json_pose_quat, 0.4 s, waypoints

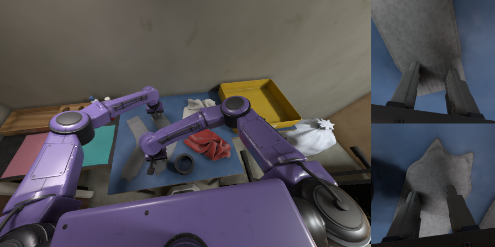R 316 99 15, -5 0 -100, -1 100 0, 38. L 604 103 15, 5 0 -100, 0 100 0, 38. Base. Head -8 58. Camera 117 -10 674, 53 -7 -85, -14 -99 0
{"right": {"position": [0.316, 0.099, 0.015], "rotation": [0.025, 0.004, -1.000, 0.001], "gripper": 0.038}, "left": {"position": [0.604, 0.103, 0.015], "rotation": [0.026, -0.002, 1.000, 0.001], "gripper": 0.038}, "base": [0.000, 0.000, 0.000], "head": [-0.141, 1.011]}

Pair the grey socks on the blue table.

{"right": {"position": [0.316, 0.100, 0.012], "rotation": [0.029, 0.004, -1.000, 0.000], "gripper": 0.028}, "left": {"position": [0.603, 0.104, 0.011], "rotation": [0.025, -0.002, 1.000, 0.000], "gripper": 0.028}}
